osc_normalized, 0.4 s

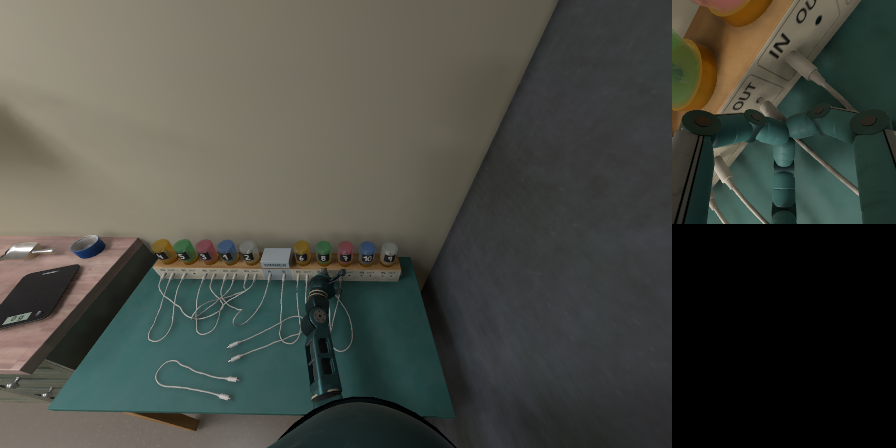R 567 197 41, 68 3 -73, -68 -34 -65, 0, tips 0 -4 134, 9 5 138, -9 5 138. Base. Head 17 43. Camera 110 25 801, 70 22 -68, 30 -96 0

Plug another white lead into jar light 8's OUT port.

[0.092, 0.026, 0.002, 0.000, 0.000, 0.000, 0.72, 0.000, 0.000, 0.000, 0.000, 0.000, 0.000, 0.000, 0.000, 0.000, -0.002, 0.000, 0.001, 0.000, 0.000]
